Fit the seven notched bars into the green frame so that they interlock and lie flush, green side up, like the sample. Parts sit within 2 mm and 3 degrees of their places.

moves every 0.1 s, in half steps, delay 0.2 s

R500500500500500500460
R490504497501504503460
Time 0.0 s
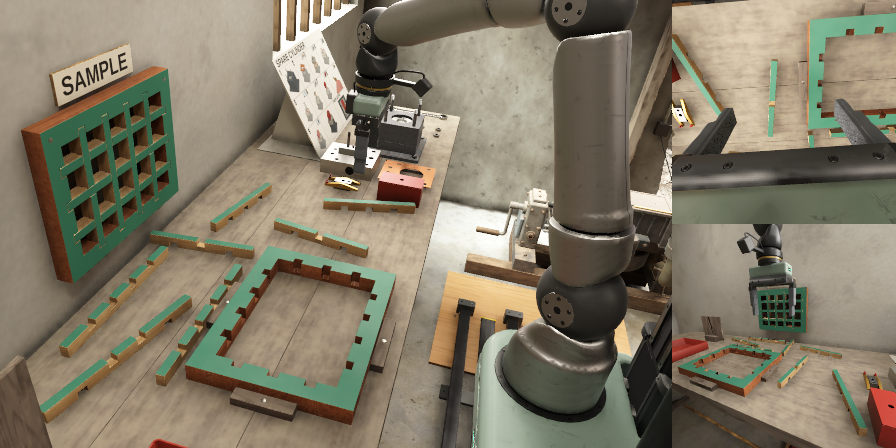C532 R525615489500600500475500403110e579529421

R474510490502512505460
R455516481502520505460
R438522476501526507500
R426526472501532507500
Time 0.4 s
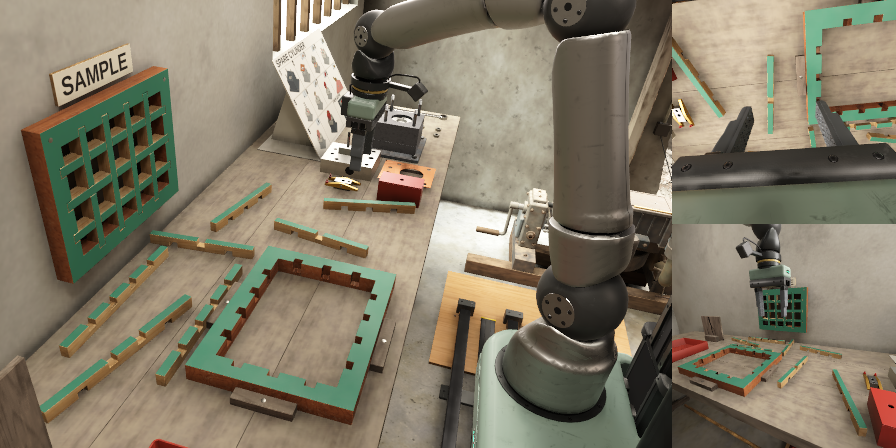C532 R519617486497600501466500406038e578529421

R419528468501536507500
R418530467501536507500
R415530468500538509500
R415530468498538508500
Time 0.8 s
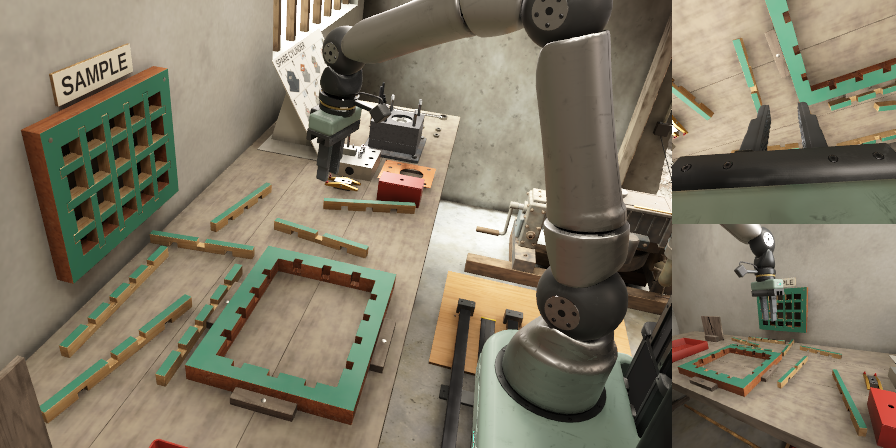C532 R502623479492600503443498418030e571531423

R416530466497538510500
R416530466499538511500
R416530466497538510500
R415530468497536510500
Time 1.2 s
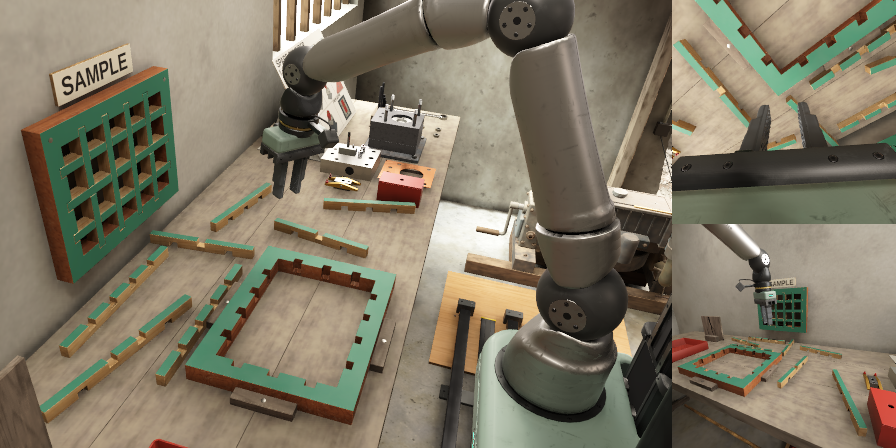C532 R484630472487599504422492438030e561535424

R415530468497536510500
R416530466495538509500
R416532466495538509500
R415530468494536510500
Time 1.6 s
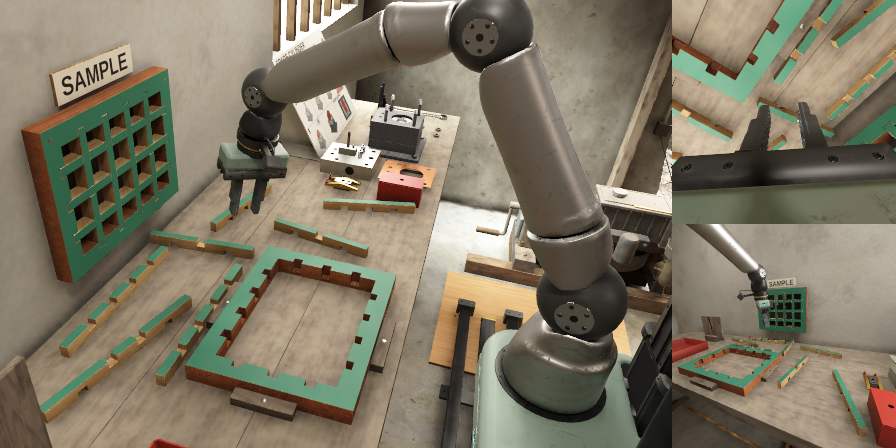C532 R465636464482598505409485462030e549541424

R416530466494536510500
R417532469494538510500
R414534465494538510500
R415536468494536510500
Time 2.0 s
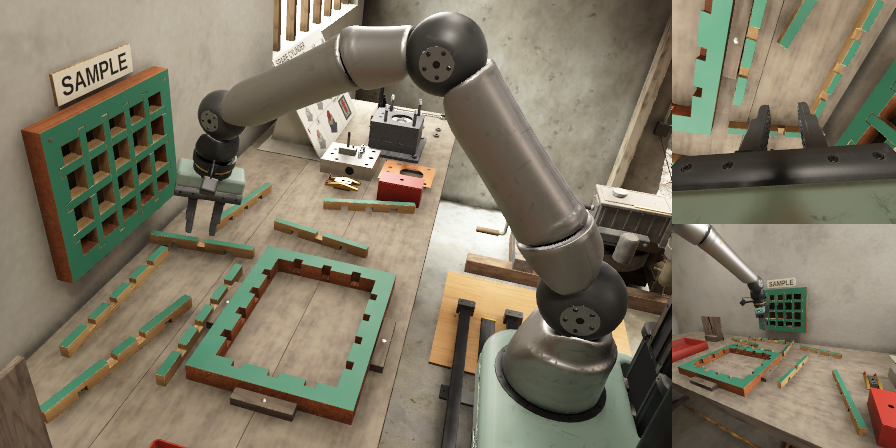C532 R447643457477597507403477490030e536549421

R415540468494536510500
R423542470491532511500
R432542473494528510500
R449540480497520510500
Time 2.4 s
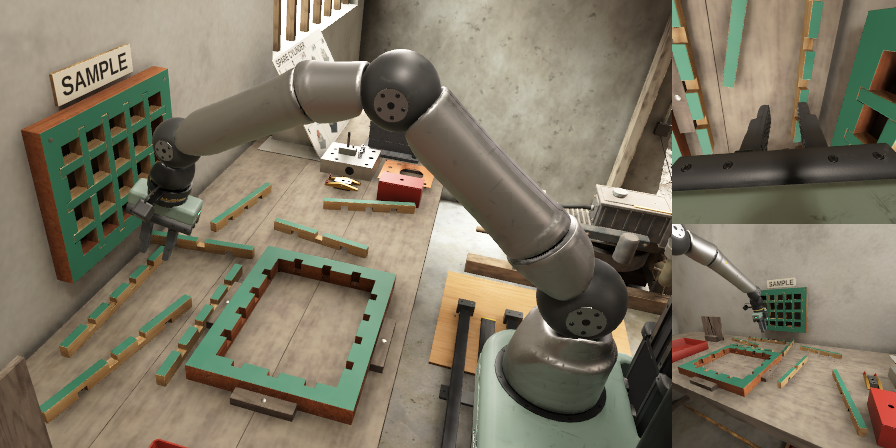C532 R428652449472596508406471517030e523560416

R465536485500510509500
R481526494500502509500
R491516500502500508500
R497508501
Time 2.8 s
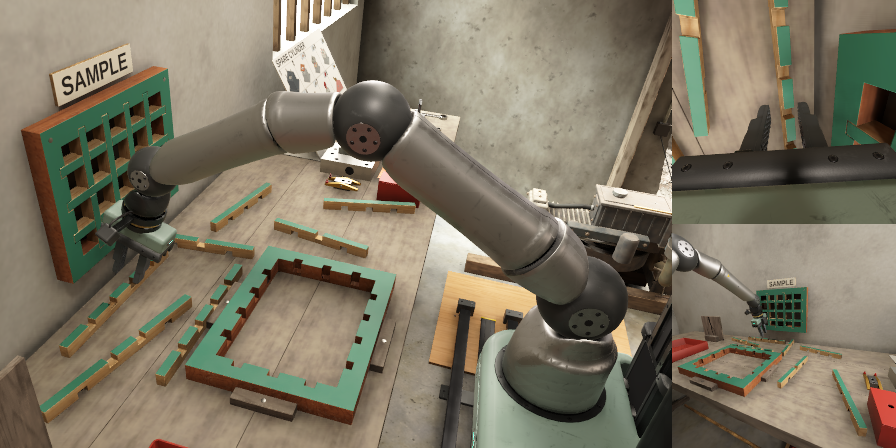C532 R420660446467594510410465527030e518567414

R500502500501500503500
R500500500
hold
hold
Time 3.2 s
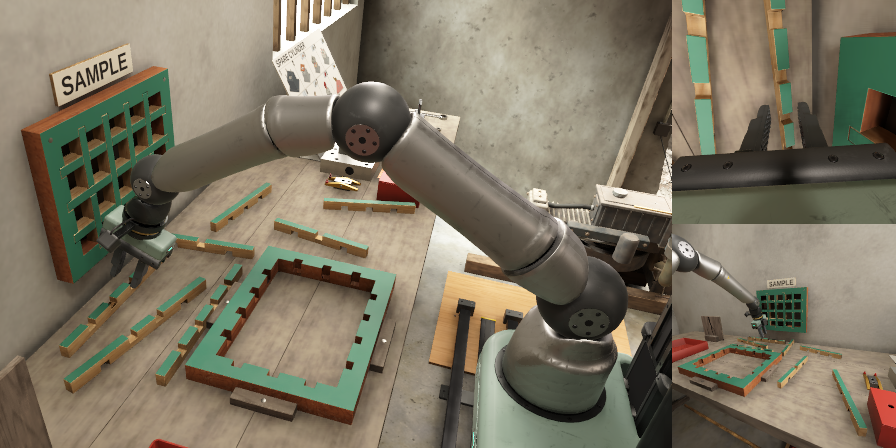C532 R420661446464593511411463527030e518567414

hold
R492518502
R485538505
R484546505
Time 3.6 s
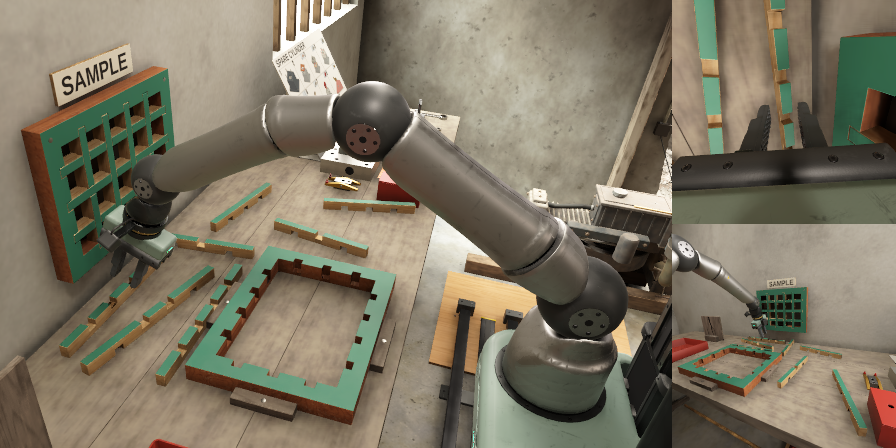C532 R419662446464593511411462526030e517568414

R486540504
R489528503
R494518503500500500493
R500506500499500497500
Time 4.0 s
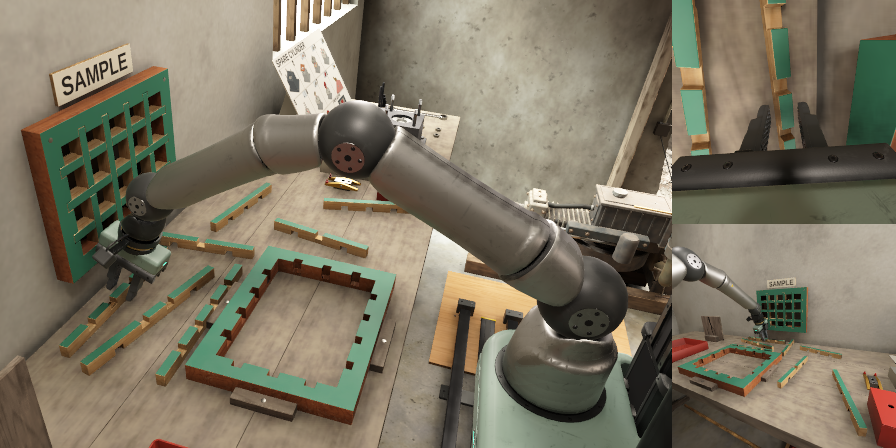C532 R416671447464593510411463526030e513575415

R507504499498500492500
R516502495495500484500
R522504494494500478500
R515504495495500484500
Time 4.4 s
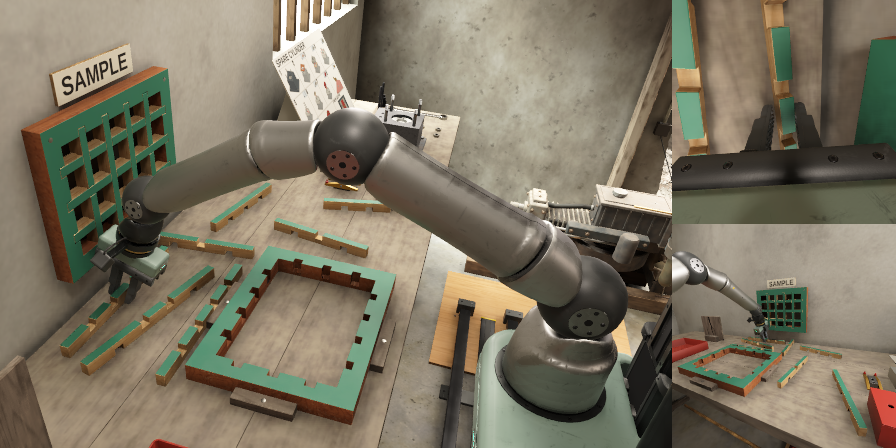C532 R417671447470595509409469527023e512577415

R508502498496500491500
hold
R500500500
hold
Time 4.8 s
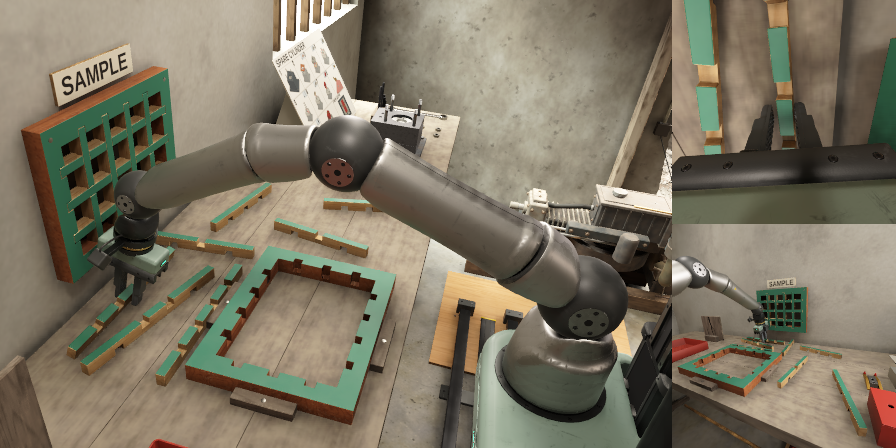C532 R420672446478597506407478528023e511579416

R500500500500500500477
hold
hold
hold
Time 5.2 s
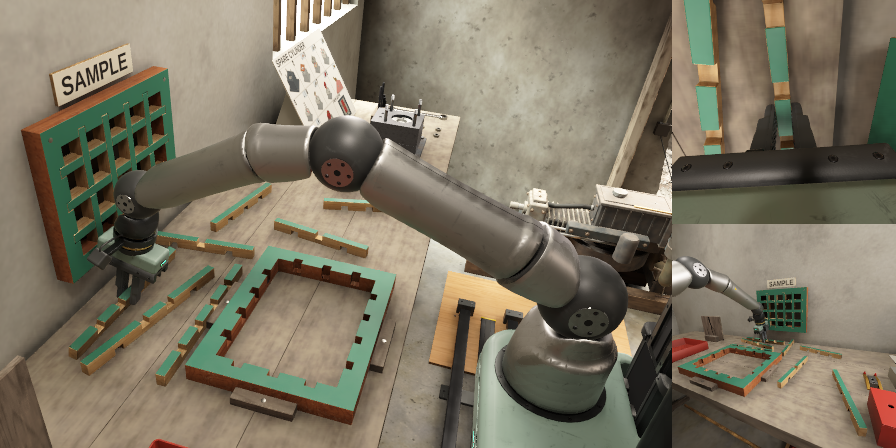C532 R420672446478597506407478528015e511579416

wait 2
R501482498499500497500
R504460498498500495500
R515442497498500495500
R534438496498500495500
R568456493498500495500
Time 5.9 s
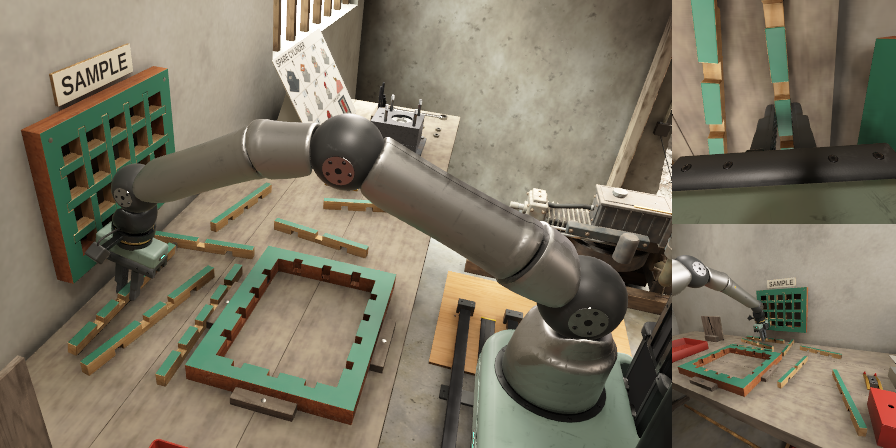C532 R420666446481598505406480528015e513576416

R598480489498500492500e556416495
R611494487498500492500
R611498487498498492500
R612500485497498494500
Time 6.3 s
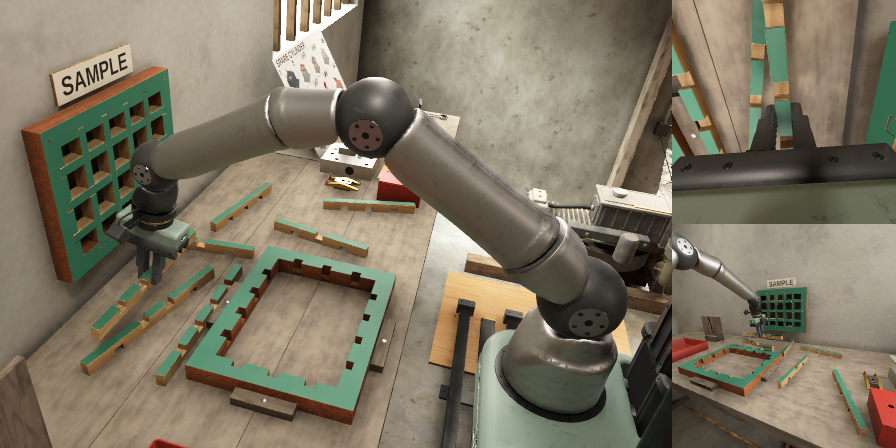C532 R437659444485599504405485528015e524559414

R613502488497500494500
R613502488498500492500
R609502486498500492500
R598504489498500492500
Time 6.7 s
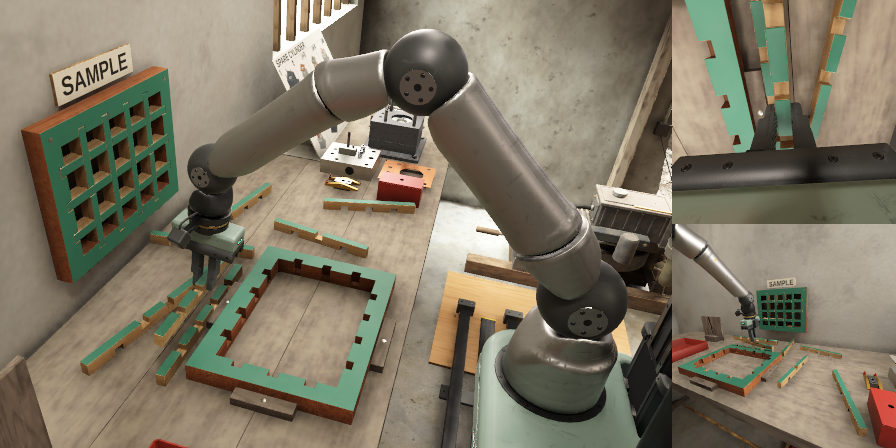C532 R462659442490599502404489528015e537546412

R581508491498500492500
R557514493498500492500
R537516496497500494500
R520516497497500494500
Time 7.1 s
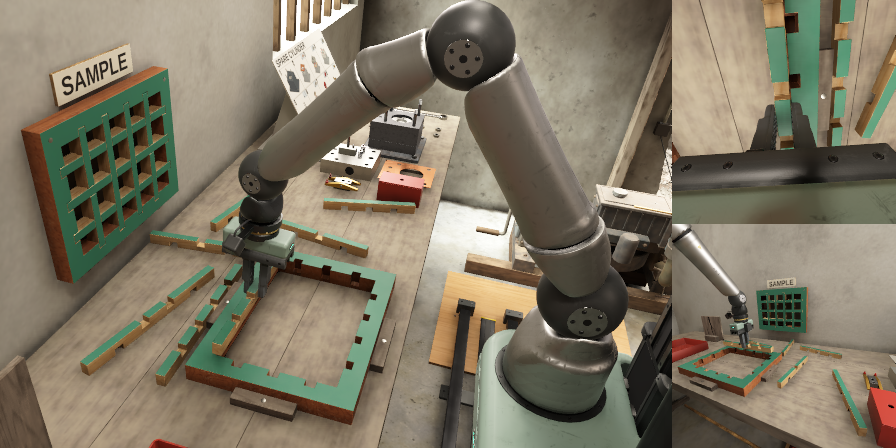C532 R481660439495600501404495528015e545540411

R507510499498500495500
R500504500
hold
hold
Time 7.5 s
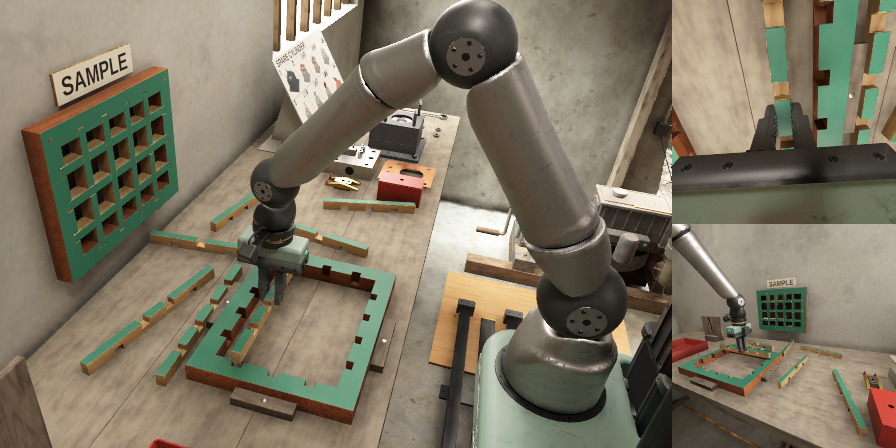C532 R485663439499600499404500528015e544541412

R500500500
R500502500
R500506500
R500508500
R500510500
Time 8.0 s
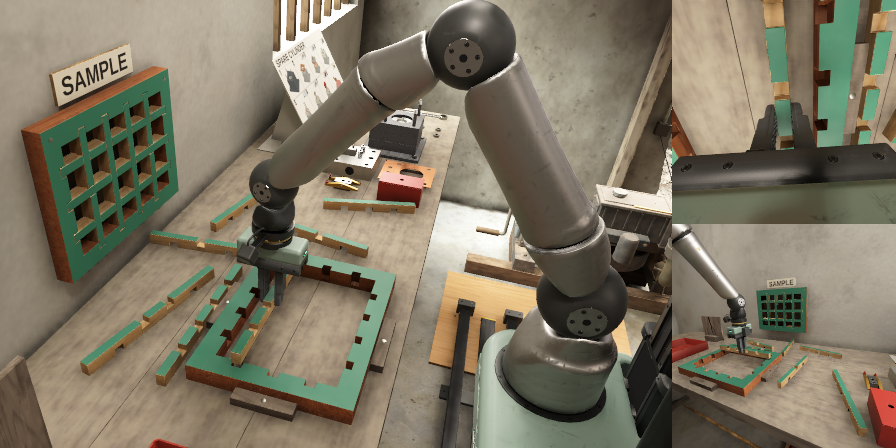C532 R485664439499600499404500528015e544541412

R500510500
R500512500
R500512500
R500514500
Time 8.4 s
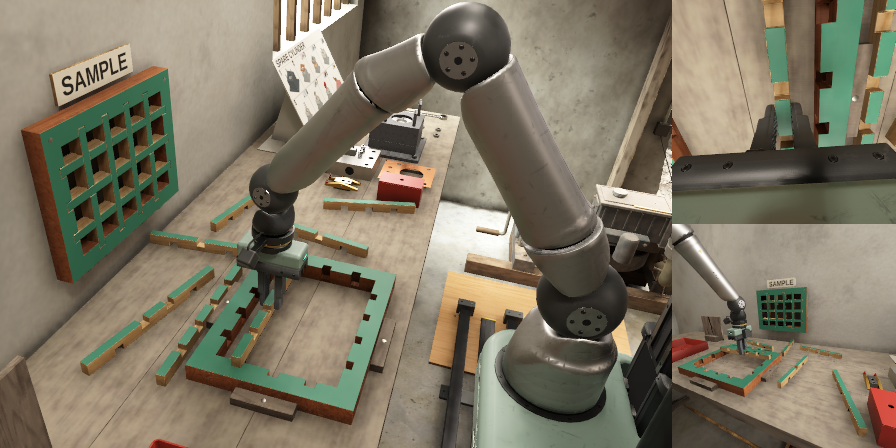C532 R485666439499600500404499528015e542542412

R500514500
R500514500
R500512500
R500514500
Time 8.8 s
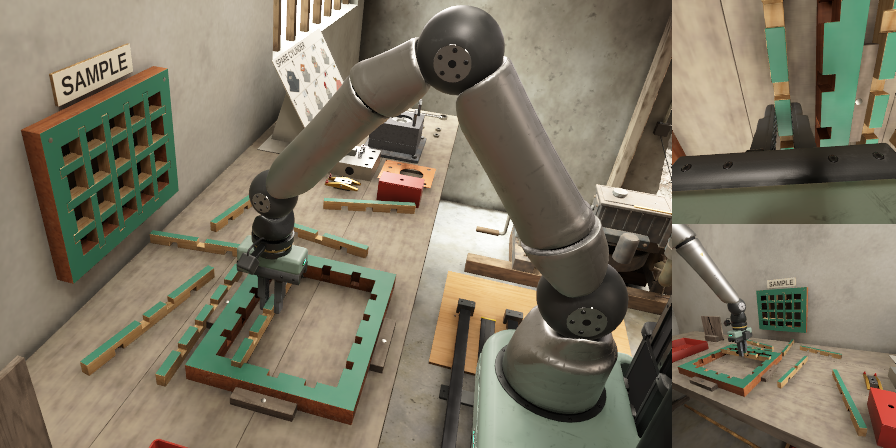C532 R485668439499600500404499528015e541543413

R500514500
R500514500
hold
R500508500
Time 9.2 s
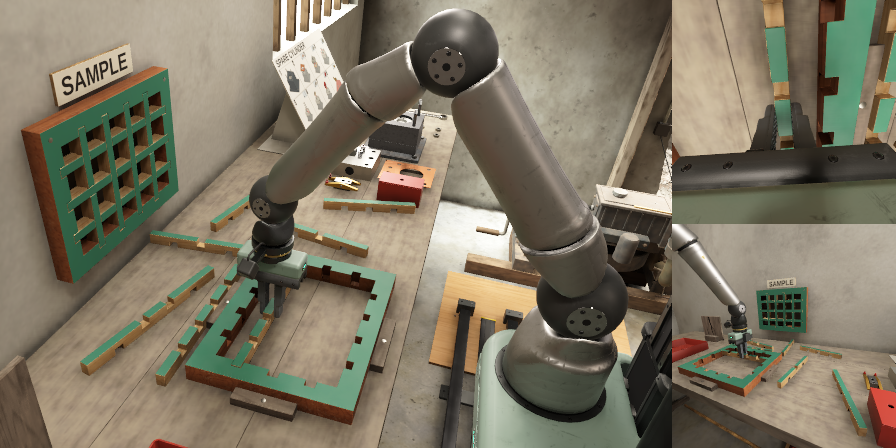C532 R485670439499600500404499528015e540544413

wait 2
R500506500500500500517
R500504500500500500525
R500502500
R500496500
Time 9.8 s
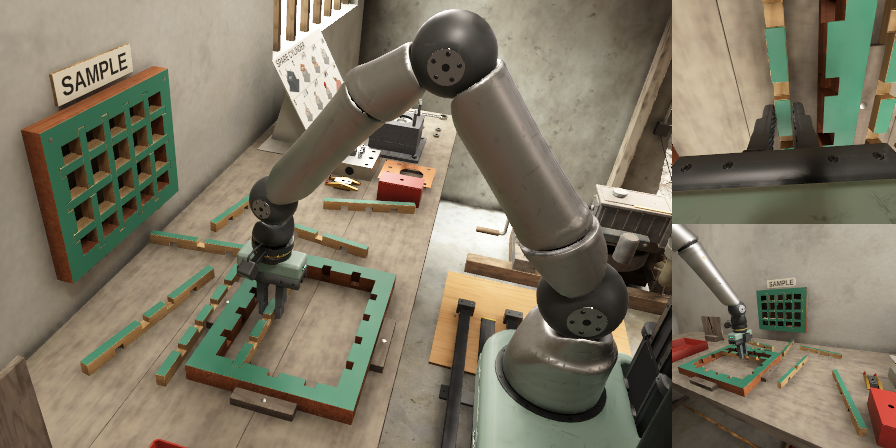C532 R485671439499600500404500528040e539544413

R500482500
R498466499500500500484
R488448493
R472442484
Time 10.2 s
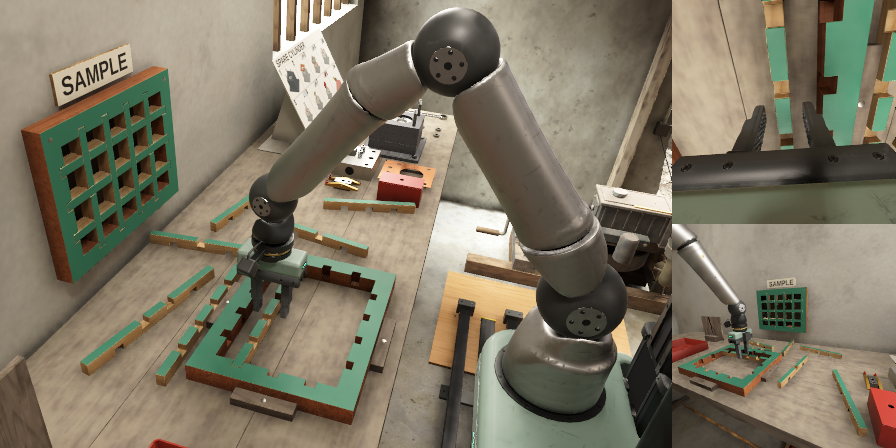C532 R485667439499600500404499528036e542543413

R448460470
R424482459501498498500
R412498452
R415502452
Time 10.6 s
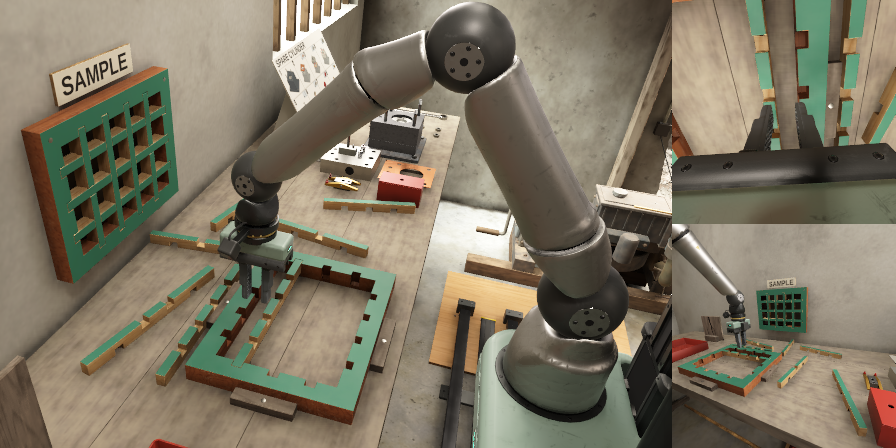C532 R474658433500600500404500527024e540543408

R423504458
R433506464
R451510472499498502500
R467512481
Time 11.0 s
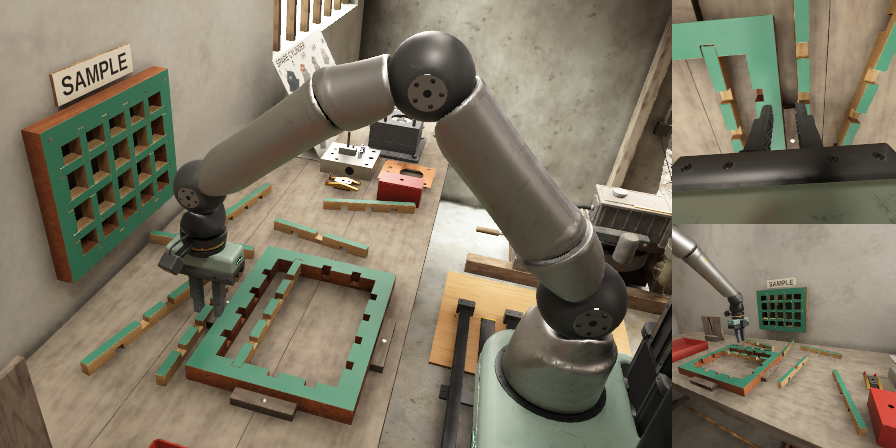C532 R457659423500600500404500527024e530551404

R483512490
R491508495
R498506499
hold
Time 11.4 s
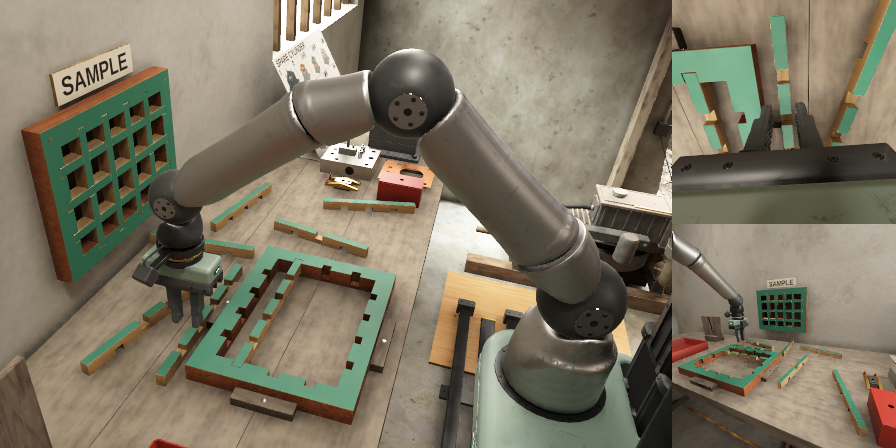C532 R452661420500600500403500526024e527554403

R500500500
hold
R500502500
R500522500
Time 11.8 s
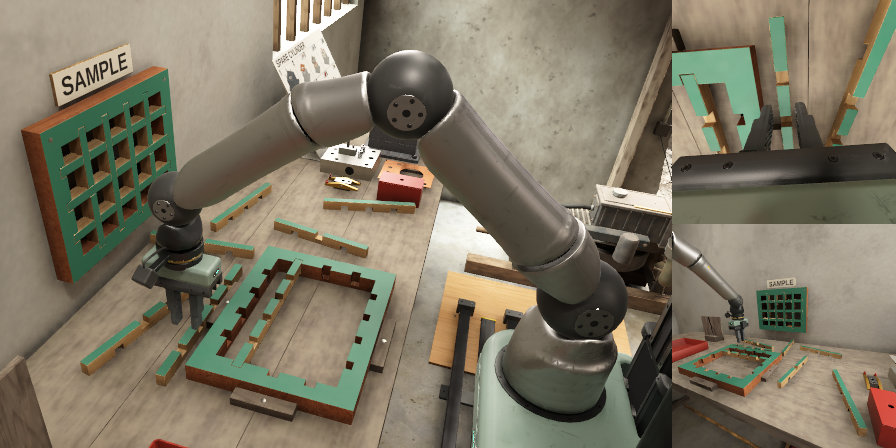C532 R452661420500600500403500526024e527554403

R500540500
R500546500
R500542500e483520509
R500530500e489514507
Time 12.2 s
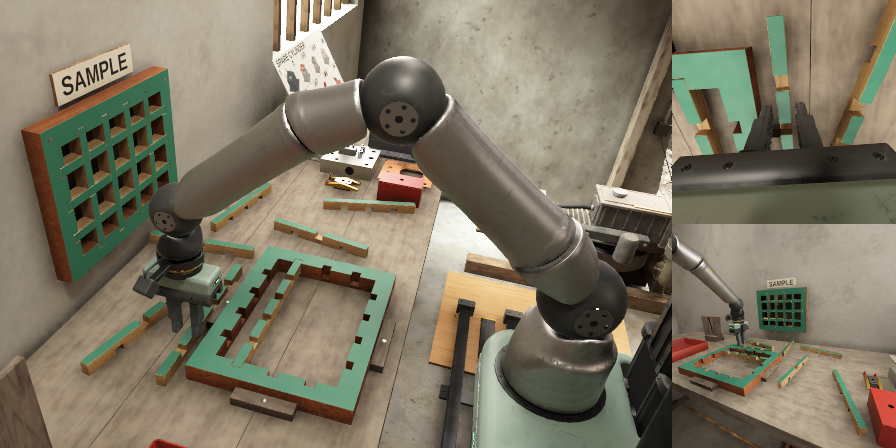C532 R452668420500600500403500526024e524557404

R499518502e494508503
Re497504501
R500502500
R500498500500500500476
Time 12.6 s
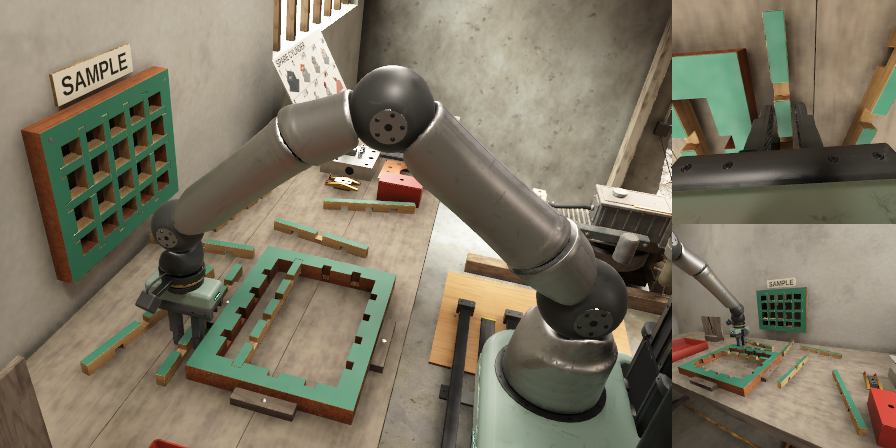C532 R452673420500600500403500526024e522559405

hold
R500500500
hold
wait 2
R500482500
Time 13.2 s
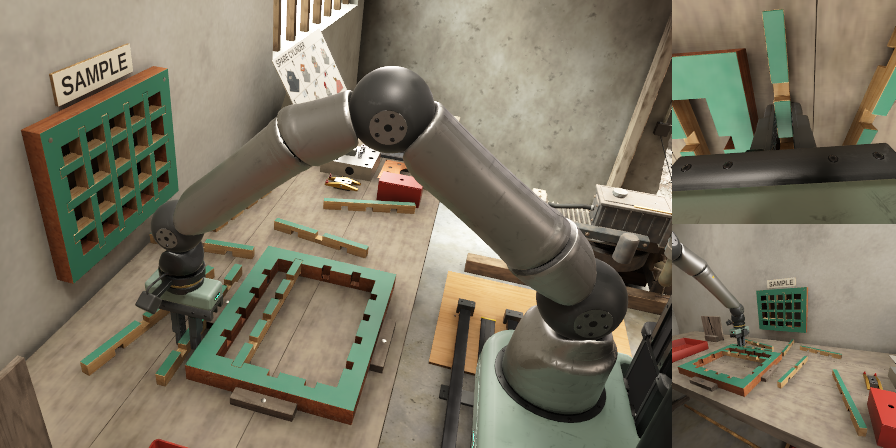C532 R452673421500600500403500526015e522559405

R501462498
R510444499
R524440498
R555454497
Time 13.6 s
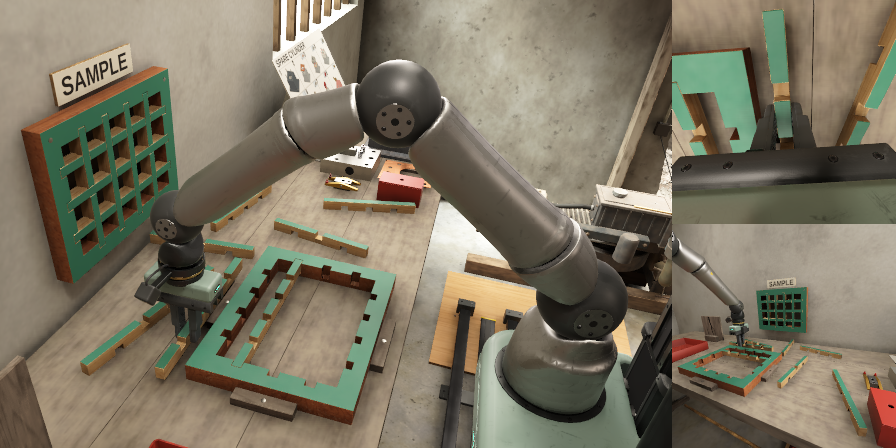C532 R453666420500600500403500526015e526555404

R586476494
R601492493
R601498493501502498500
R601500493
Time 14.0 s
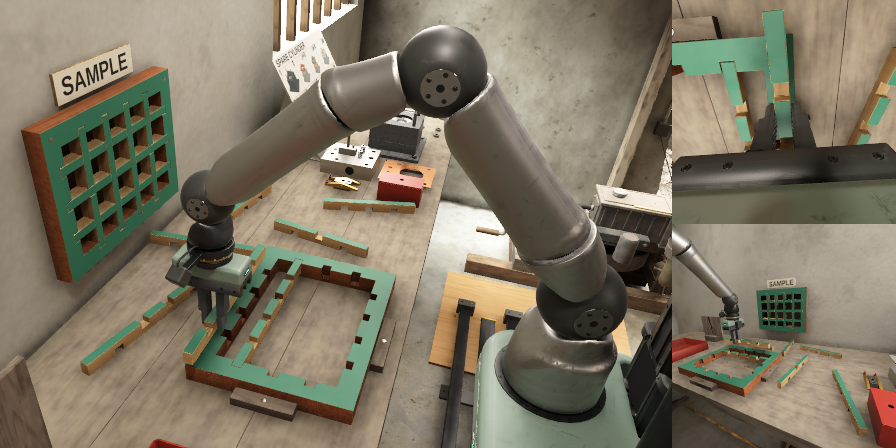C532 R470659419499600500403499526015e538544403

R602500491
R602500491498500499500
R597500491
R587504492
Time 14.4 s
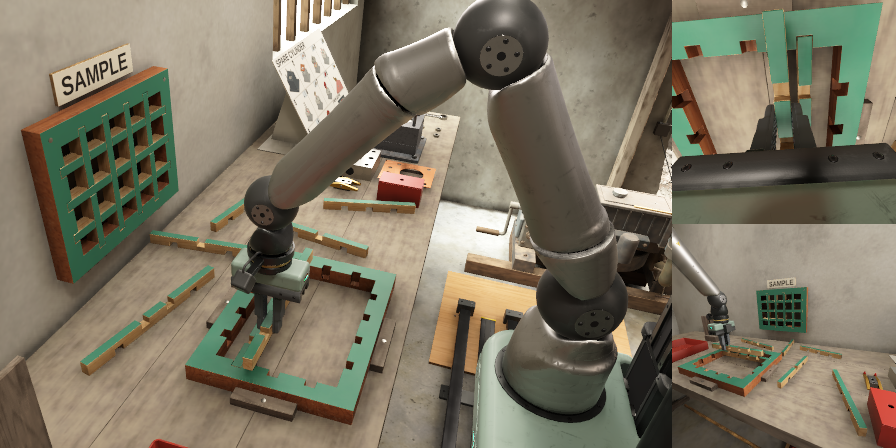C532 R492660418499600500404499527015e552535402

R573510493
R550514496500502500500
R531516499
R514514499
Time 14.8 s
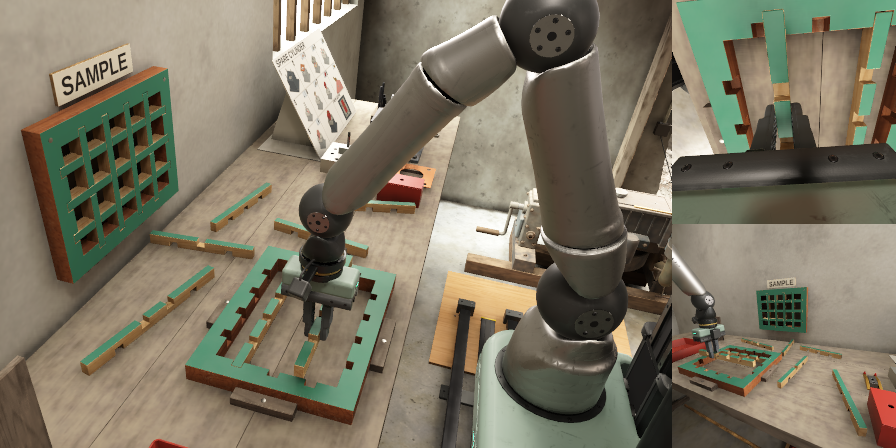C532 R508661416499600499404499527015e561531402

R507510499
hold
hold
hold
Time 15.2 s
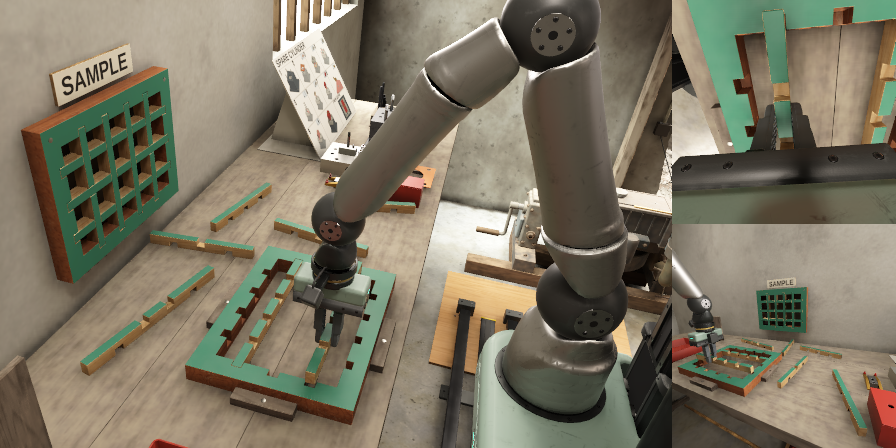C532 R510664416499600499404500528015e561531402

R497502501
R497504501
R500506500501500498500
R500510500
R500512500
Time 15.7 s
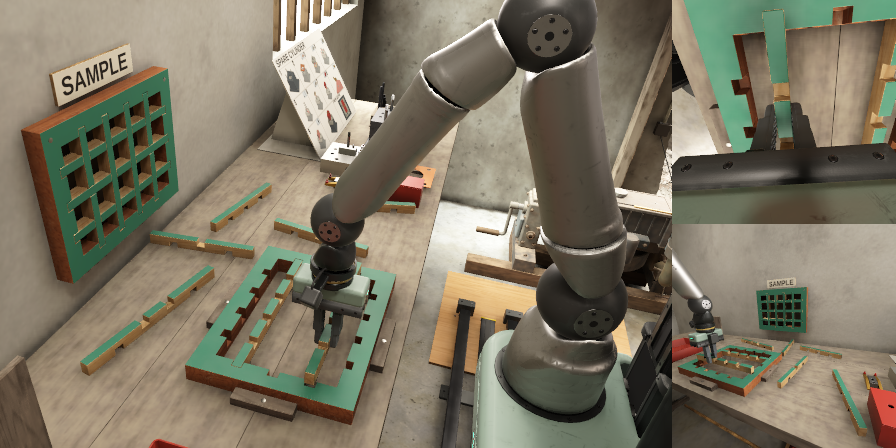C532 R510665416500600499404500528015e560532402

R500510500
R500510500
R500512500
R500514500
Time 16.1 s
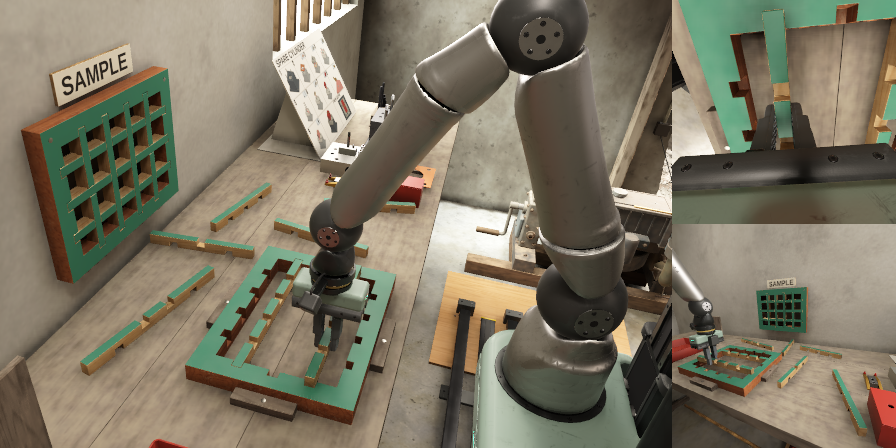C532 R510667416500600500404500528015e558533402

R500514500
R500514500
R500514500
R500514500
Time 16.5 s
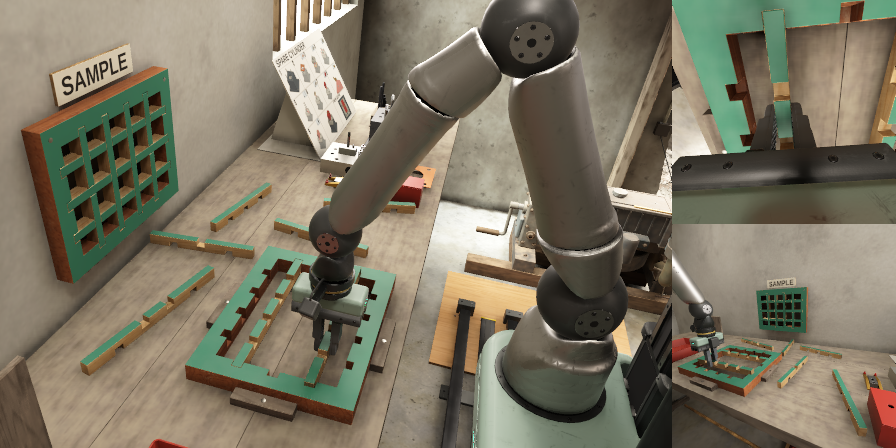C532 R510669417500600500404500528015e555534402

R500514500
R500514500
R500514500
hold
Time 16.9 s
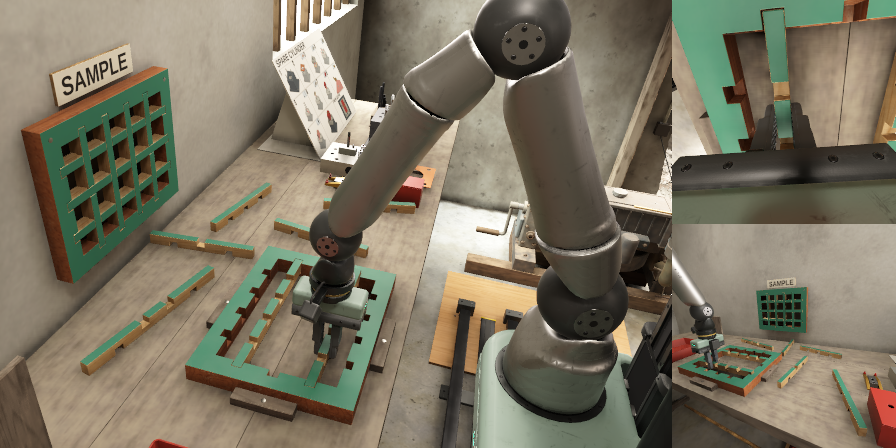C532 R510671417500600499404500528015e554534403

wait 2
R501512498
R501516498
R501522498
hold
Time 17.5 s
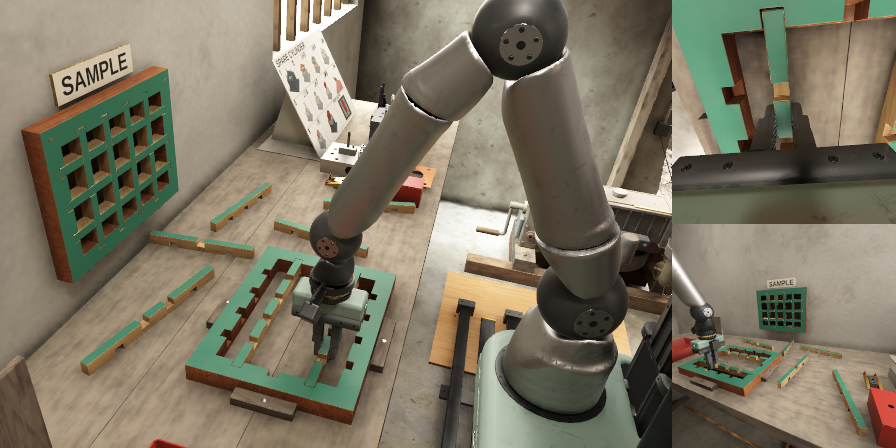C532 R510671417500600499404500528015e553535403

hold
R500510500500500500517
R500504500500500500525
hold
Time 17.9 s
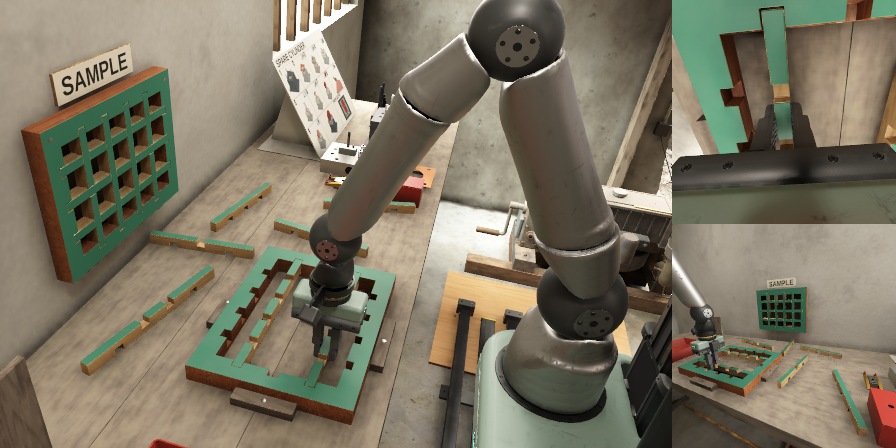C532 R510672417500600500404500528015e553535403

R501494498
R499484497
R499468502
R500448512
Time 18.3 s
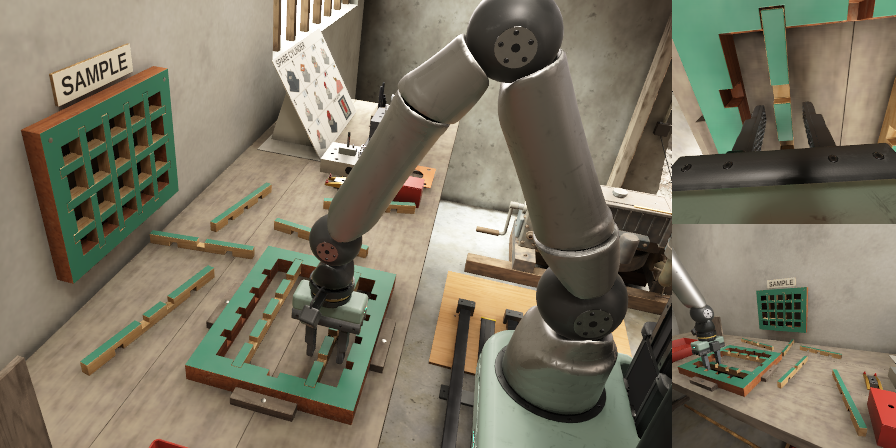C532 R510672416500600500404500528040e554534403

R497434526500496500500
R494448547500484500500
R493474569500470500500
R491492580500464500500
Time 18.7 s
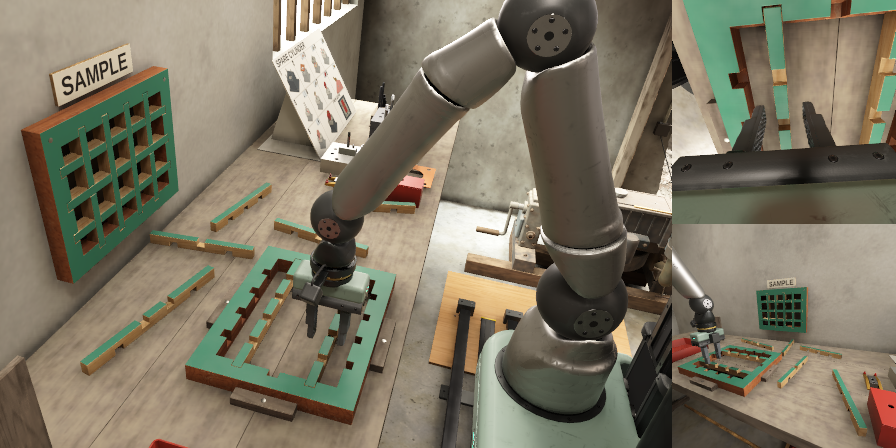C532 R509660420499600500403499525040e563530403

R492498578500462500500
R490502577500462500500
R490502577500464500500
R492500578500464500500
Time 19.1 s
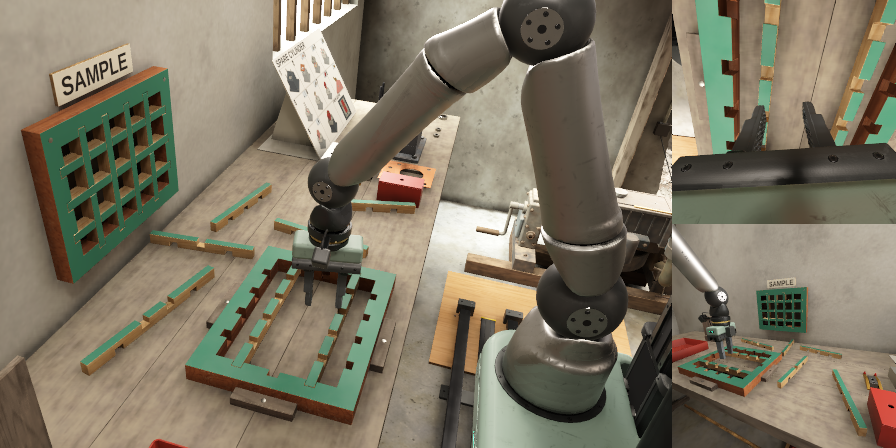C532 R507658437500600499400500498040e560532411

R492500578502462501500
R492500578502462501500e489514547
R490500577500464500500e490516550
R491500580500464500500
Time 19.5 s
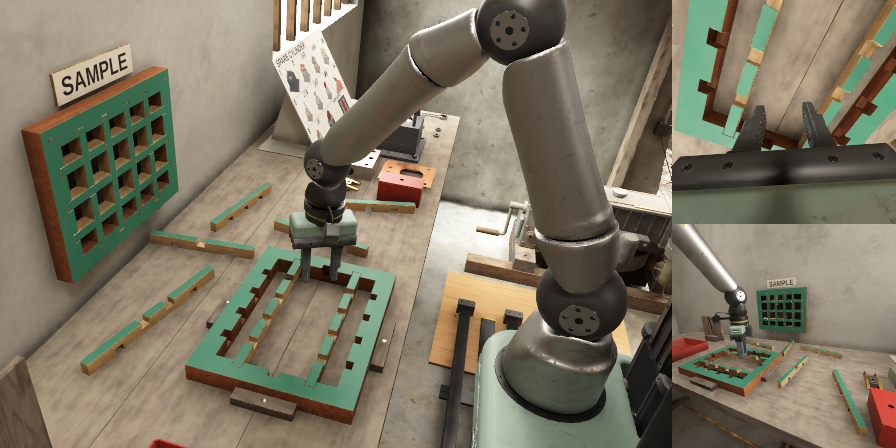C532 R505658454500600499405499470040e557535420

R490502577502464501500
R492500578502464501500
R492500578500462500500
R492500578500462500500
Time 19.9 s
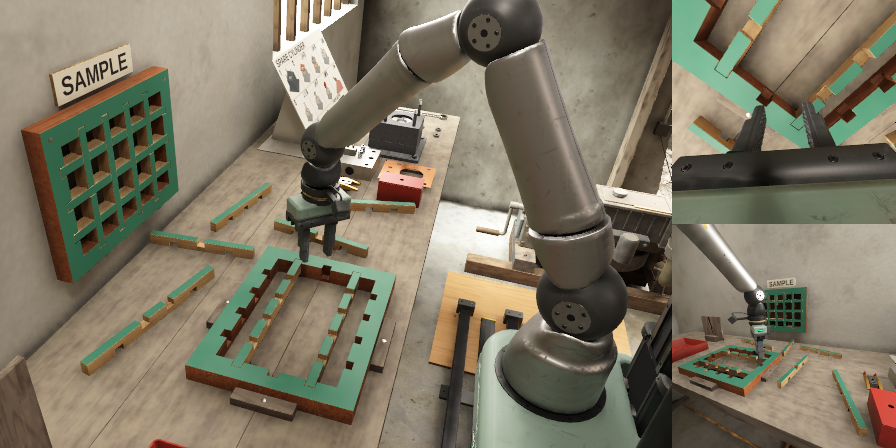C532 R503658472500600499416499445040e555540430

R490500577502464501500
R490502577502464501500
R493502577500464500500
R493504569500468500500
